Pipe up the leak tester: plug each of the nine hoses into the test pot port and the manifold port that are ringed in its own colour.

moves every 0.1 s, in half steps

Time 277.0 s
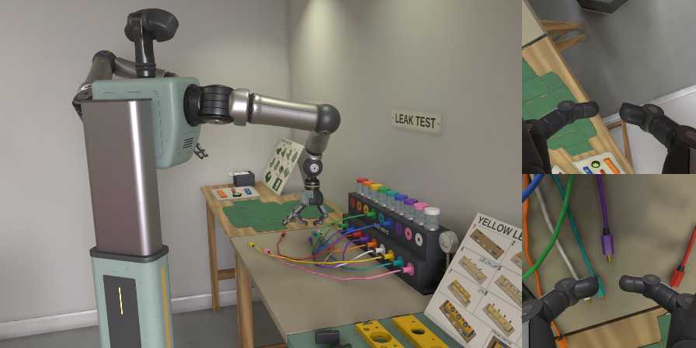C512 R543648704494600500400494503018t500482629i523603629m500517631r477600631e550539639 L414583737500600500403500525019t500520629i523397629m500482631r477398629e344484739

R491530512t500501500i500500499m500499500r500502498
R490538511500498500500t500501499i500499500m500497499
R490534492t500506497i500498502m500491496r500500499
R492526470t500499500i500502498m500500501r500503497e501504495
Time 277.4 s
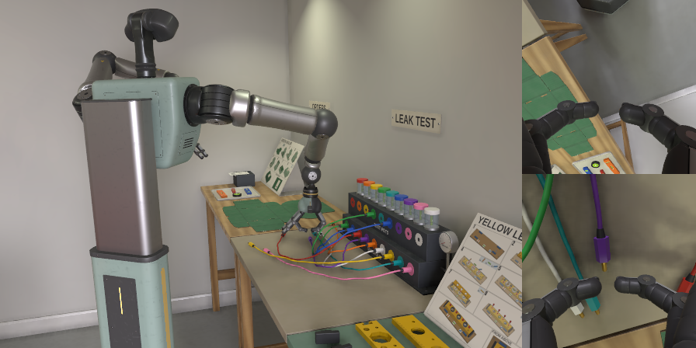C512 R541656704494600500400494502009t500485627i523599633m500511628r477598633e548543642 L414583738500600500403500525019t500520629i523397629m500482631r477398629e344484739

R496514454t500503499i500502498m500495498r500502498e507496473
R495502452t500499502i500504496m500504503r500506494
R496500458r500504496
R497498472t500499501i500504496m500504502
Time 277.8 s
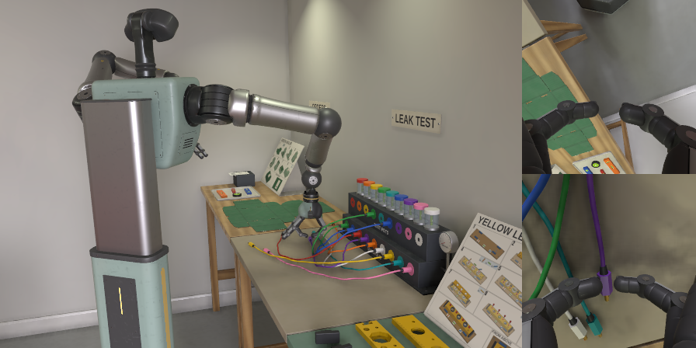C512 R541657695494600500400494502011t500484629i523599633m500513630r477598633e550542635 L414582737500600500403500525019t500520629i523397629m500482631r477398629e344484739

R498498485
hold
R497498499
Rr500504496
Ri500504496
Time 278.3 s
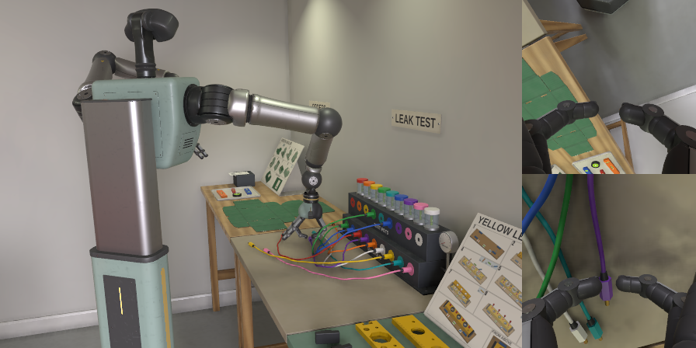C512 R541657694494600500400494502013t500484629i523598633m500515631r477598634e550542633 L414583737500600500403500525019t500520629i523397629m500482631r477398629e344484739

hold
R499498498
Rr500504496
R499498498i500504496
Ri500506494
hold
Rr500504497
R497500499499500498500i500504496
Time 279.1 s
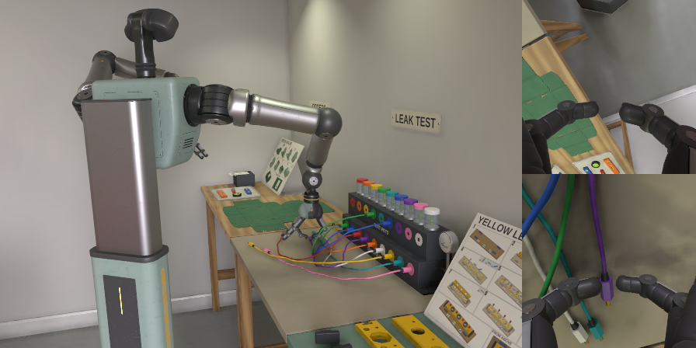C512 R541657693495600500400495502013t500484629i523599632m500515631r477598633e550542633 L414583737500600500403500525019t500520629i523397629m500482631r477398629e344484739

R497502499
R497508499r500504496
R497516499
R497516499t500503500m500496500
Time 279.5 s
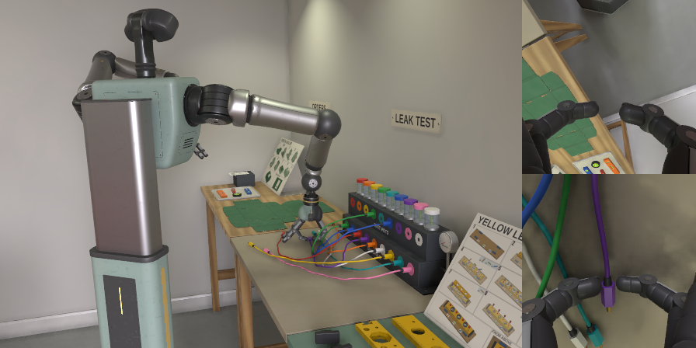C512 R541660694495600500400495502013t500484629i523598633m500515631r477599632e550543634 L414583737500600500403500525019t500520629i523397629m500482631r477398629e344484739

R496510498t500505500i500504496m500495500
R498506497m500495500
R499502498t500499500m500499499
R499502498t500504498i500503498m500491495r500503498
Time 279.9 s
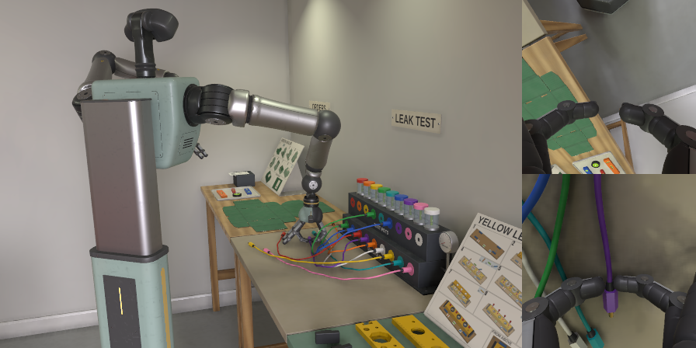C512 R541661693495600500400495502007t500487628i523598633m500512631r477598633e550544635 L414583737500600500403500525019t500520629i523397629m500482631r477398629e344484739

R499504498t500509495i500499500m500483490r500499500
Rt500512493i500496503m500479486r500496503
R497502499i500494505r500494505
R497498499t500512494i500493505m500482488r500494505
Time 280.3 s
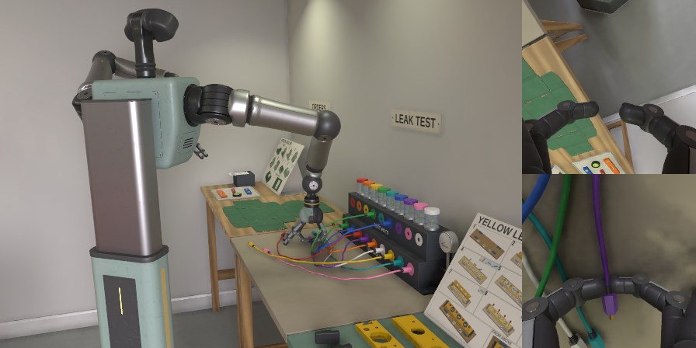C512 R542662693495600500400495502001t500489627i523596635m500508629r477597634e550544635 L414583737500600500403500525019t500520629i523397629m500482631r477398629e344484739

R497490499r500494505
R499476498i500493505r500494505
R499464498t500510494i500493504m500483489r500495503
R497456499t500507497i500493504m500487493r500496502
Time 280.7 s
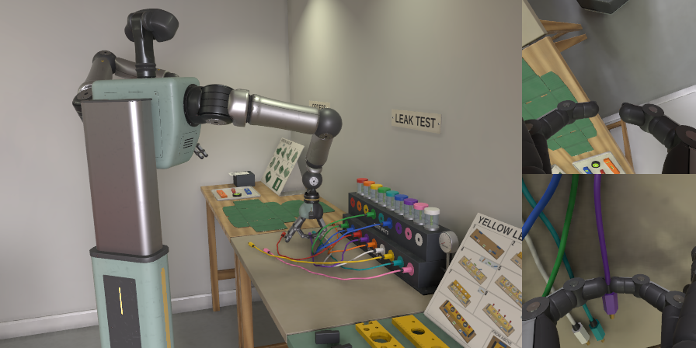C512 R542656693495600500400495502001t500489627i523587641m500508629r477589640e550542633 L414583737500600500403500525019t500520629i523397629m500482631r477398629e344484739

R496450500t500505498m500491495r500496502
R497452499i500494503r500494503
R499460498i500495503r500494503
R498472501i500495502m500490494r500494503
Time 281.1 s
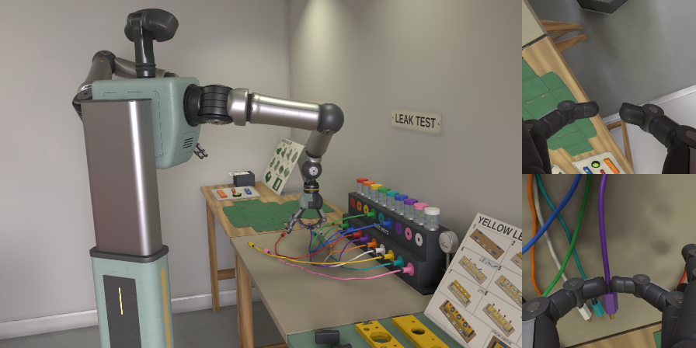C512 R542647693495600500400495502002t500489628i523581644m500508630r477583643e551538630 L414583737500600500403500525019t500520629i523397629m500482631r477398629e344484739

Rr500495502
R497496499
Ri500499500r500497501
hold
R490496494
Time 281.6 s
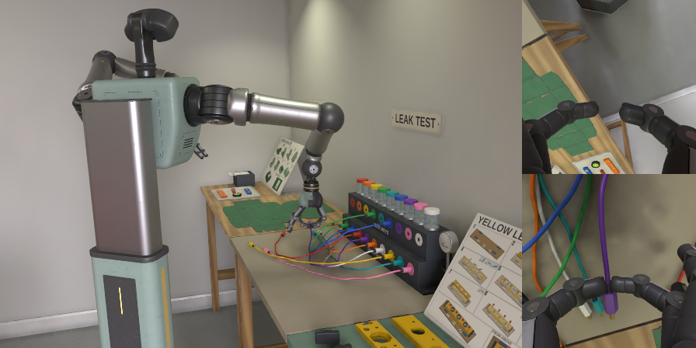C512 R542646694495600500400495502002t500489628i523578645m500508630r477578645e551537630 L414583737500600500403500525019t500520629i523397629m500482631r477398629e344484739

R477494488500502500500
R459490478500508500500
R437484465501514502500
R420480452499522503500
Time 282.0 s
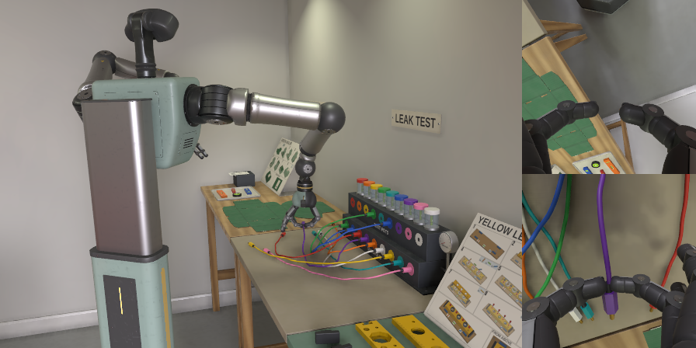C512 R533645689495600500400495508002t500489628i523578645m500508630r477578645e552537626 L414583737500600500403500525019t500520629i523397629m500482631r477398629e344484739

R406476439500530504500e502490464
R410472426500536504500e503482450
R426468409501536506500t500507497m500489494
R463464399500536507500t500506497m500490494
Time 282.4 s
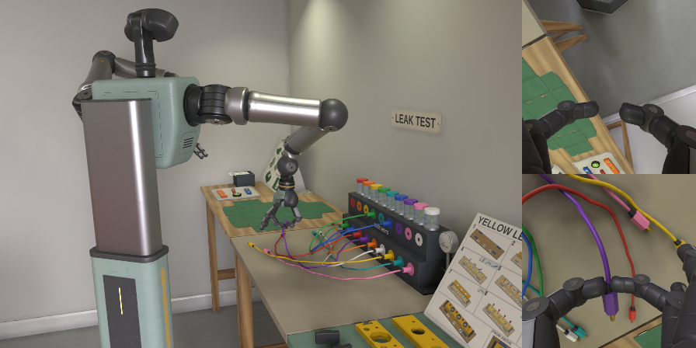C512 R515639673492600502406491532002t500489628i523578645m500508630r477578645e552533613 L414583737500600500403500525019t500520629i523397629m500482631r477398629e344484739

R510458394500538507500t500507496m500488493
R546456396501538506500t500508495m500486491
R563454402501536506500t500508496i500499501m500487492r500499501
R574452410501536506500t500506497m500490494e437452374
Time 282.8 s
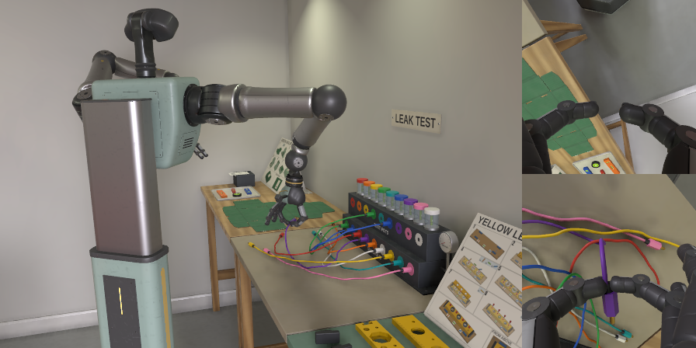C512 R523630651488599506419487557002t500489628i523578645m500508630r477578645e544521583 L414583737500600500403500525019t500520629i523397629m500482631r477398629e344484739

R578454417502536503500e432464394
R579456418502538503500
R583456421502536503500
R590458424502536503500
